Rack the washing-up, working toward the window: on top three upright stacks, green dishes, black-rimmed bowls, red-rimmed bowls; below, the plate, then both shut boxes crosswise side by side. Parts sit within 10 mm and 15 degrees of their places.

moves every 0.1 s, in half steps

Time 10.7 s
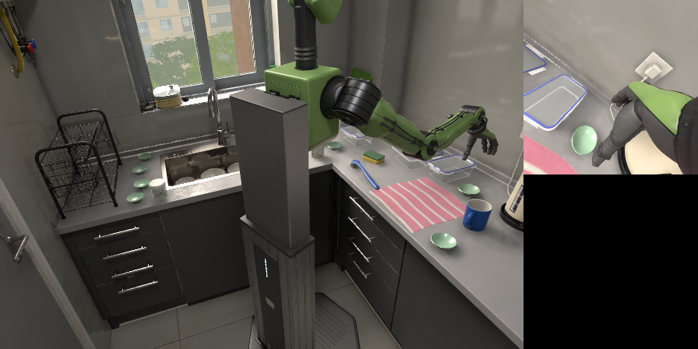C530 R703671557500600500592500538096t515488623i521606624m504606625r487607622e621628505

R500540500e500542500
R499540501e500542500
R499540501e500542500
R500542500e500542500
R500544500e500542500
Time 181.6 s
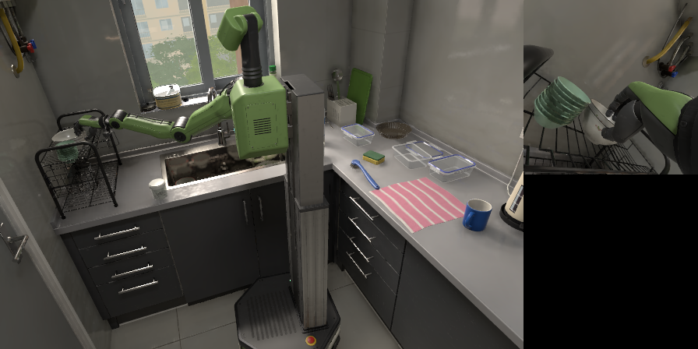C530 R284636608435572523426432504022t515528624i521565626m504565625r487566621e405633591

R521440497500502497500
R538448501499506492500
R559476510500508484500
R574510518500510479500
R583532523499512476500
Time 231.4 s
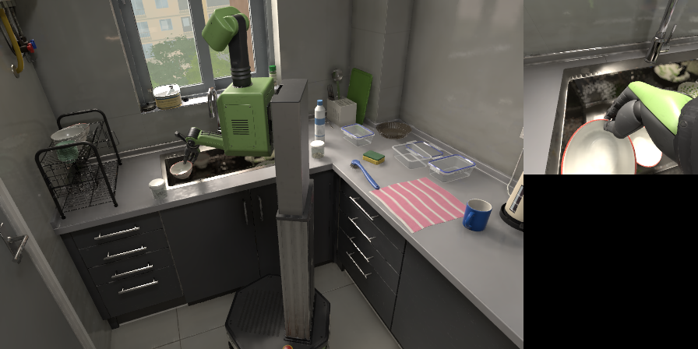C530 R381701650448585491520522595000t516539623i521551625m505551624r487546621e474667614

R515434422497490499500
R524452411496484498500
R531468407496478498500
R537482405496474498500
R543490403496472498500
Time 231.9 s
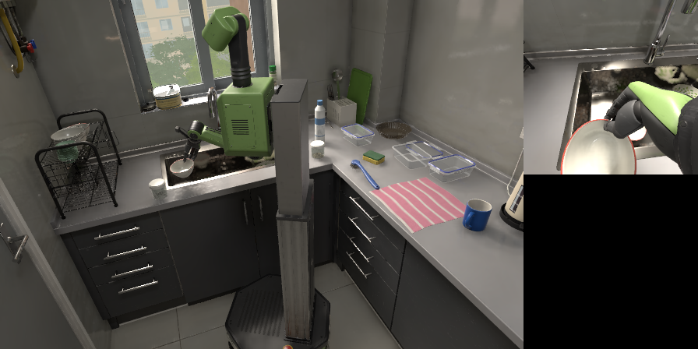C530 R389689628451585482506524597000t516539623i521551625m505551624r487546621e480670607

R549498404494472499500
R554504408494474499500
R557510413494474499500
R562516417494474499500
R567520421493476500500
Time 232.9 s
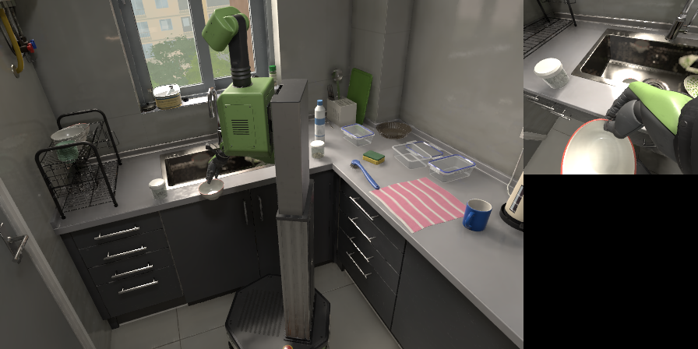C530 R424699587465583457466532589000t515539623i521551625m503551624r487546621e523668579

R575562457494492499500
R571570466496496501500
R566576477496498501500
R562582485496500501500
R556588493496504501500
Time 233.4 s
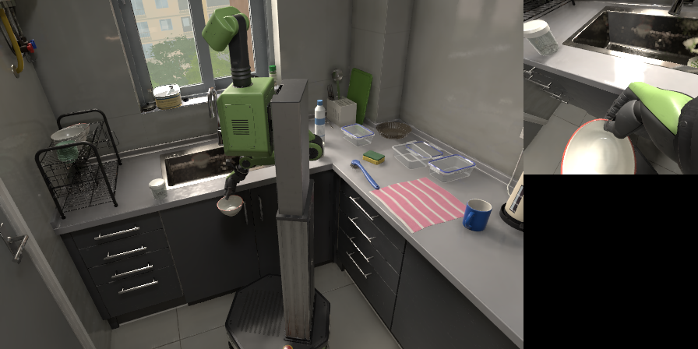C530 R443719579467581452462535586000t515539623i521551625m503551624r487546621e541655571

R550592500
R545594506498504501500
R540594509497506502500t503537479i497474486m501492496
R536596510496508501500
R532598512497508499500
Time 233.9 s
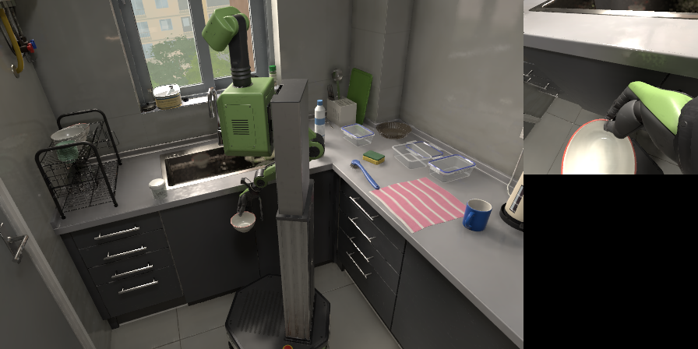C530 R455744580463579452466537587000t515539623i521550625m503551624r487546621e541655571

R528598513497508499500
R526600514497508499500
R522598511497508499500
R517596510497508499500
R510590508496508498500
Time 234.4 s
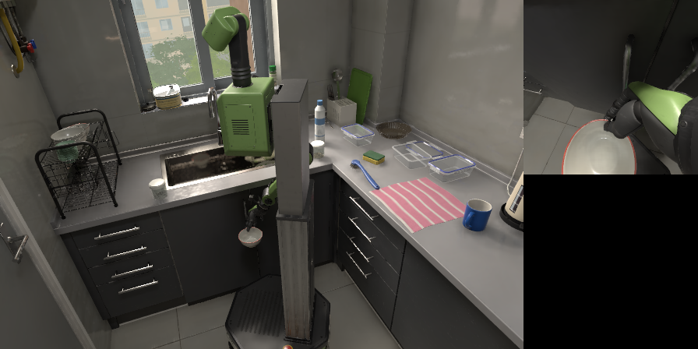C530 R461771583459578453473539588000t515539624i521550625m503551624r487546621e528665573

R504584502498506497500
R497574492498504497500
R488562479497500495500
R485546471498496494500i497474484
R484528470498494494500
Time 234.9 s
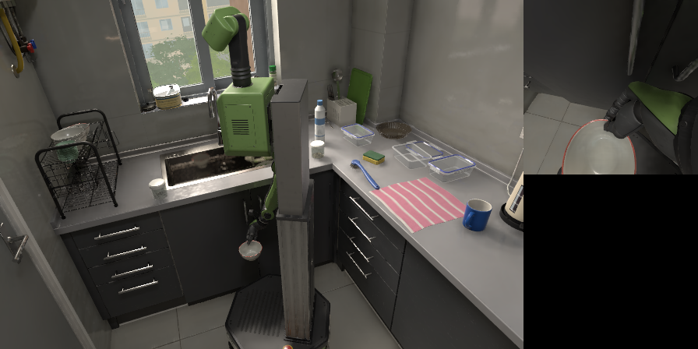C530 R459789580460578452475541588000t515539624i521550625m503551624r487546621e508674573

R490514475
R495504486
hold
hold
hold
hold
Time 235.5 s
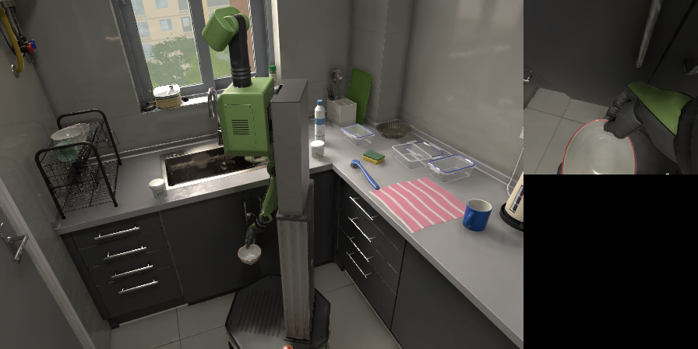C530 R458791577462578451474542587000t515539624i521550625m503551624r487546621e504675572

R499500496499500498500
hold
hold
hold
Rt502537479 B501500503
B504500511
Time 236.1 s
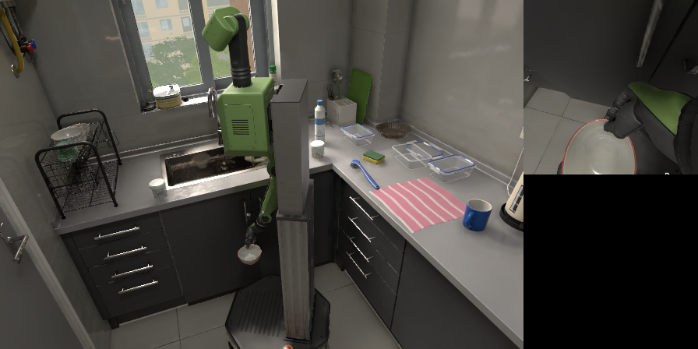C530 R458791577463578450474543587000t515539624i521550625m503551624r487546621e504675572

B508500523
B513500535
B517501545
B520501554
B522501560
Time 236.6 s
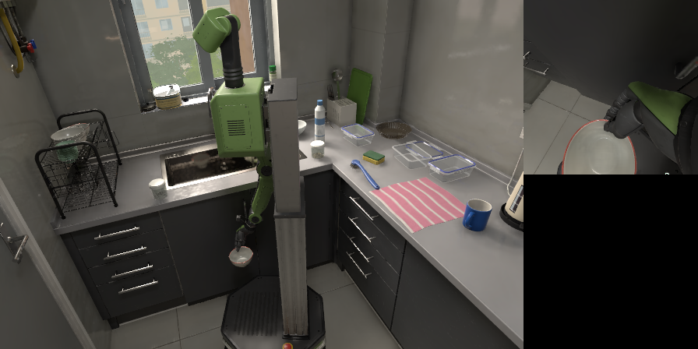C530 R443791572470578445462543582000t515539624i521550625m503551624r487546621e490675574

R498500496500498500500 B524501567
B526502572
B527502575
B527502575
B526502573
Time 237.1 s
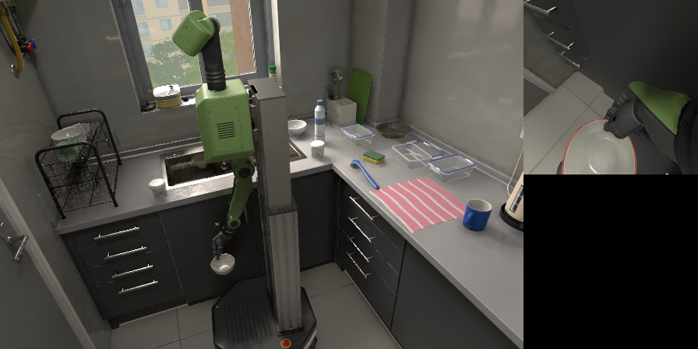C530 R418791558487579440440542568000t515539624i521550625m503551624r487546621e463675573

B524502570
B522501563
Ri497473484m501493497r502494497 B519501555
B516501546
B512501537
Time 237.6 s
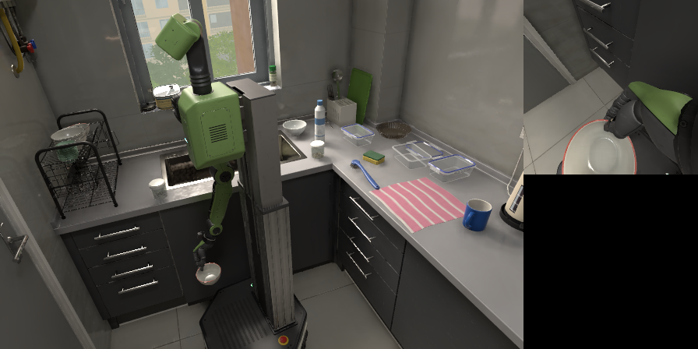C530 R402791542501579438426542553000t515539624i521550625m503551625r487546621e442675567

R504498500 B508501525
B504501513
R504498502498502500500 B504501504
R502500500 B511501500
R500500498 B522500497
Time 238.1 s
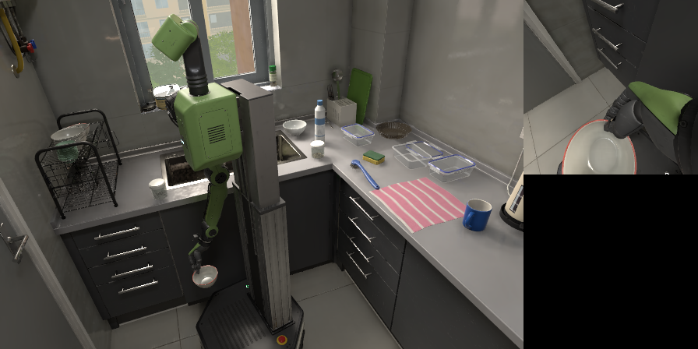C530 R398791538503578438424542550000t515539624i521550625m503551625r487546621e436675564

B533500491
B542500486
B551499483
B558499480
B563498481
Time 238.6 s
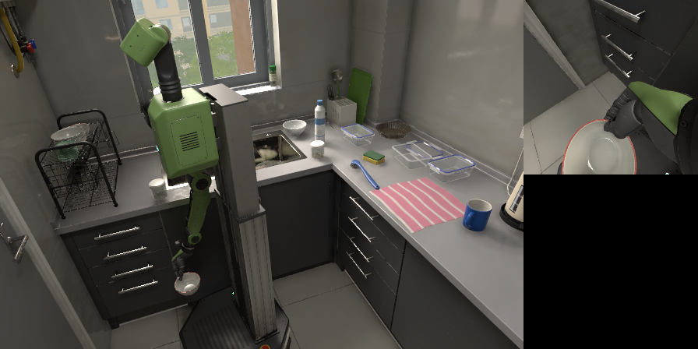C530 R377791529501578438426542552000t515539624i521550625m503551625r487546621e417675554

B566498481
B567498482
B567498483
B566498484
B562498486
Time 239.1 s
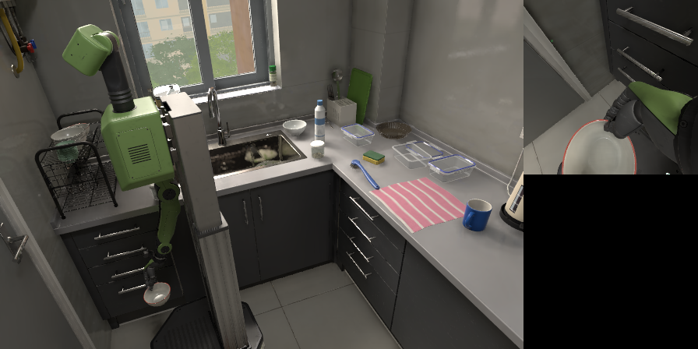C530 R346791517498578438429543556000t515539624i521550625m503551625r487546621e387675540

B557498488
B550498490
B542498493
B532499496
B522499498
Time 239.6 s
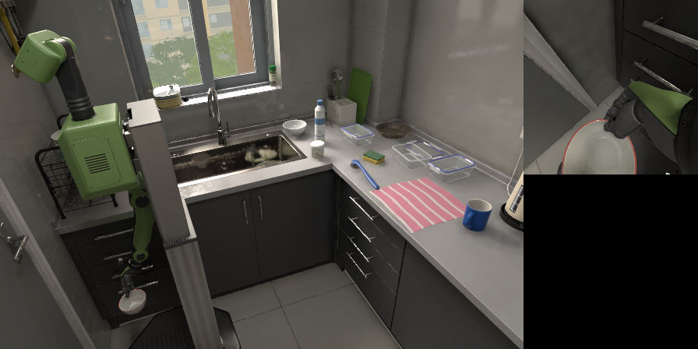C530 R323791509495578438431543559000t515539624i521550625m503551625r487546621e365675531

B511499500
B503499497
B500499490
B501499478
B503499466
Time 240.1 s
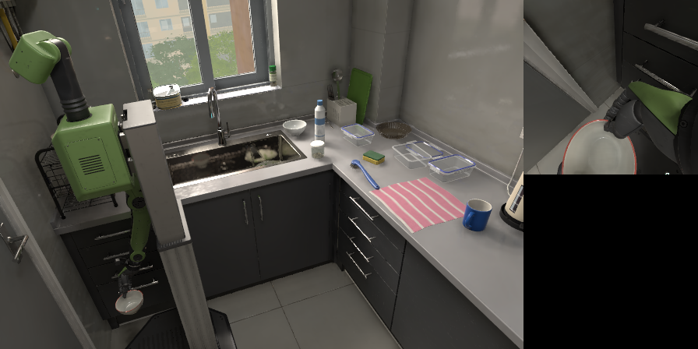C530 R321791510493578438433542561000t515539624i521550625m503551625r487546621e364675530

B504499455
B505499447
R502500500 B505499439
Rt501537479i497472483 B506498433
B506498427
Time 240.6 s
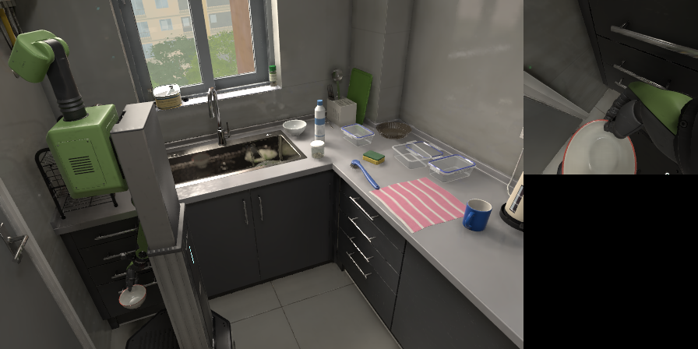C530 R325791520481578441447543574000t515539624i521550625m503551625r487546621e370675531

B506498424
B506498422
B507498422
B506498423
B506498425
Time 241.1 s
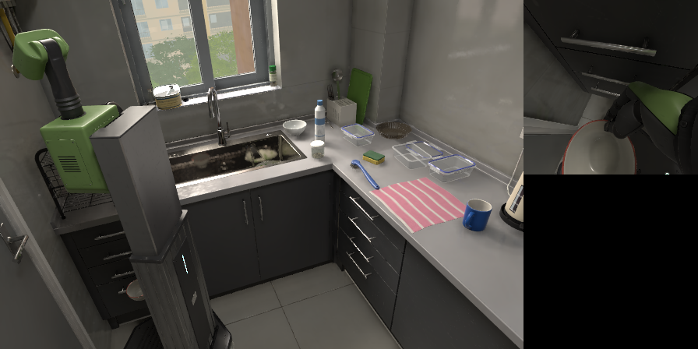C530 R334791533464578449471543586000t514539624i521550625m503551625r487546621e380675530

B505498428
B505498434
B504498442
B504498450
B503498459
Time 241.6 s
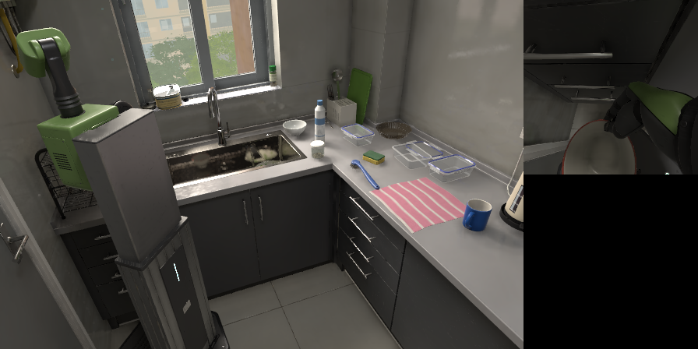C530 R343791540453578459492543590000t514539624i521550625m503551625r487546621e387675527

B502498468
R499498499 B501498479
B500498489
hold
hold
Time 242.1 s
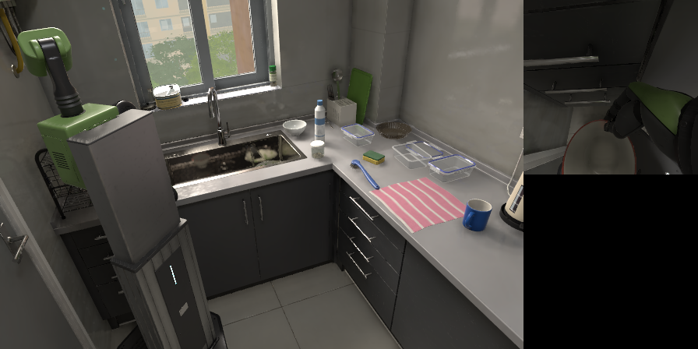C530 R346791542451578462498543590000t514539624i521550625m503551625r487546621e389675525

R505492507500502500500 B500500500
R509480514
R516462522500504500500
R520446526500506500500
R526428525500506500500
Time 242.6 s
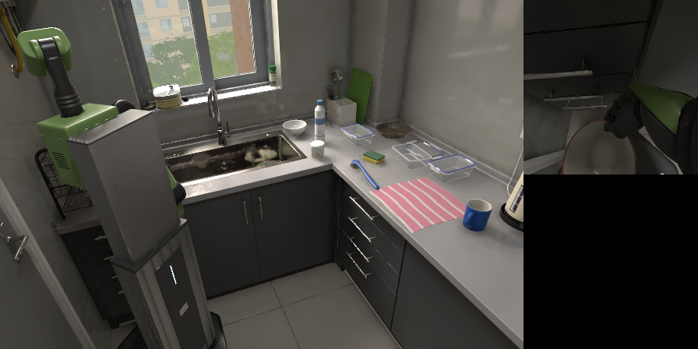C530 R349784547450579464500542591000t514539624i521550625m503551625r487546621e401671524

R526414525500504500500
R521404518
R515396513
R509392505500498503500
R504390498500494503500
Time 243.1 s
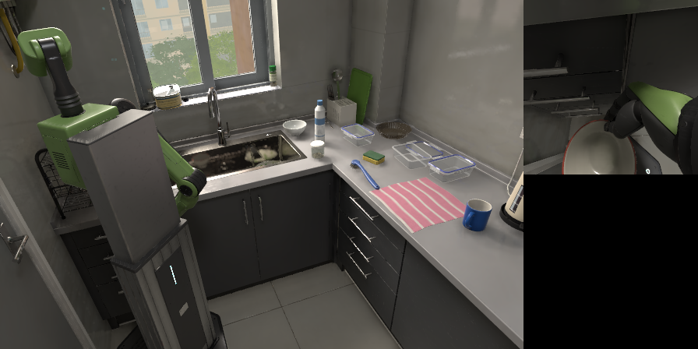C530 R355758552450579465502542591000t514539624i521550625m503551625r487546621e424657522

R500390494502492501500
R495390496502490501500
R490390496500488503500
R485390495500488503500
R480392499502486504500
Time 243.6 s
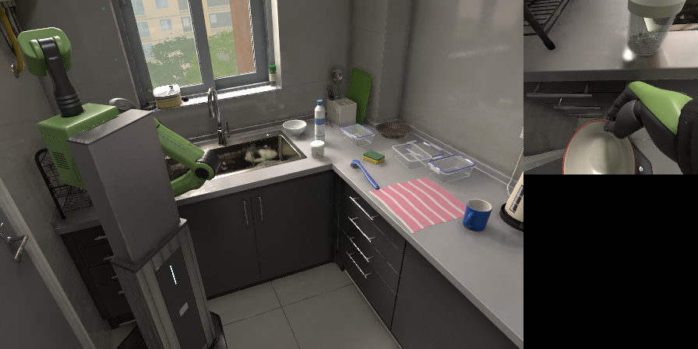C530 R353729552453579462493540591000t514539624i521550625m503551625r487546621e438642528

R473394506503484505500
R466398518505482507500
R458406530505484507500
R449420546506488505500
R445432561507494504500
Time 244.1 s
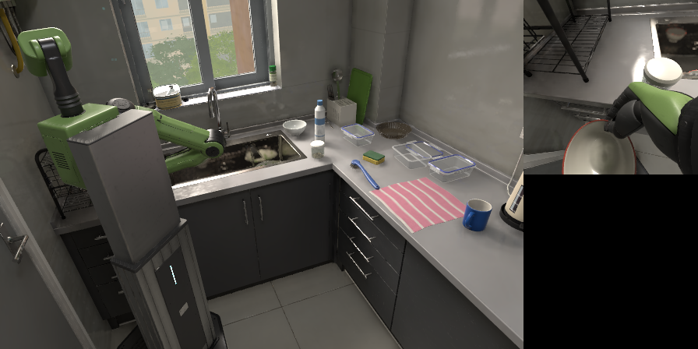C530 R343704558455579459479535591000t514539624i521550625m503551625r487546621e441633554

R450444573510504501500
R459454581514516496500
R472466581514526493500
R487474576514532493500
R498482570514536493500
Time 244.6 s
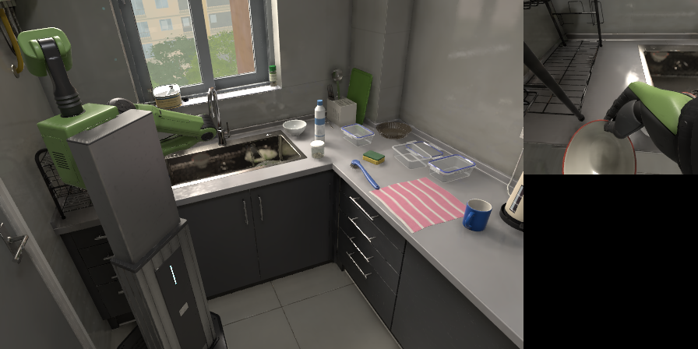C530 R334693579453584475494525597000t514539624i521550625m503551625r487546621e429628580

R501486562511536494500
R505490558510538495500
R505492555508538497500
R506494551506538500500
R505494549506536502500
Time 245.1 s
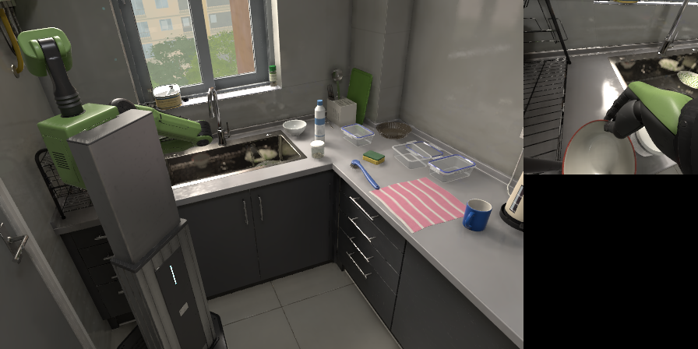C530 R335690595451587500528516594000t514539624i521550625m503551625r487546621e425635580

R503496548506536502500
R501496548505538504500
R498494546503538505500
R495494546503536505500
R491494547502536507500
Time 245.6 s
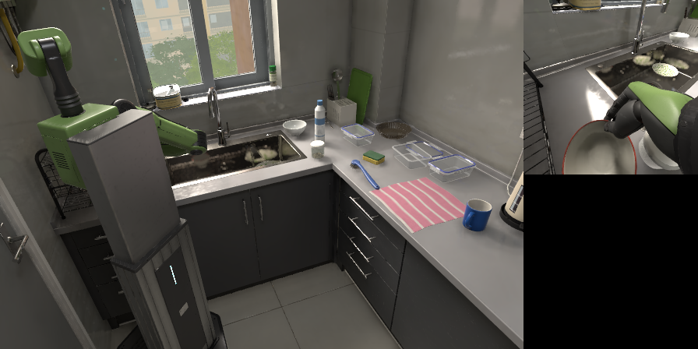C530 R335689609451585521558514580000t514539624i521550625m503551625r487546621e418645578

R485494548502536507500
R481492550501536508500
R479492551501536508500
R477490554501536508500
R476486558501536508500
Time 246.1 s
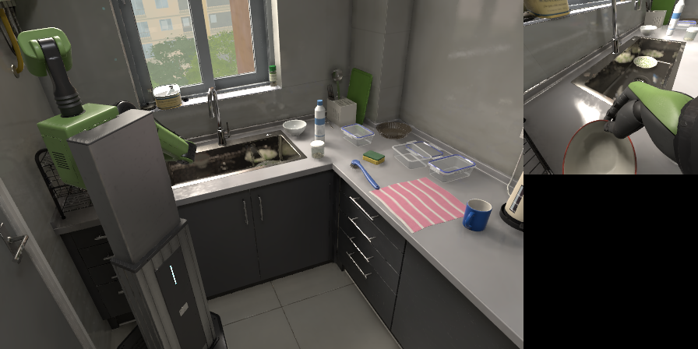C530 R330687624455581538581518556000t514539624i521550625m503551625r487546621e403655579

R470482564501536508500
R467478572499536510500
R463470579498536509500
R462460586498532506500
R465452589498526506500
